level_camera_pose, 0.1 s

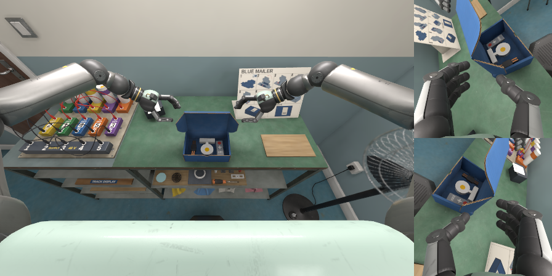R 163 457 466, -75 66 6, -35 -47 81, 50, tips 0 -34 145, 23 33 147, 0 33 147, -23 33 146. L -159 458 470, 75 66 4, -37 47 -80, 49, tips 0 34 144, 23 -32 146, 0 -33 146, -23 -33 146. Base. Head 0 54. Camera 680, 0 82 58, 100 0 0
R541614367425566506465453581050t500500500i500500500m500500500r500500500 L460614367575566504463547420049t500500500i500500500m500500500r500500500 B500500500 E500500

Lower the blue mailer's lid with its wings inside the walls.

R538619368424565498467465588050i500501500 L463619368576565496466535413050m500501500
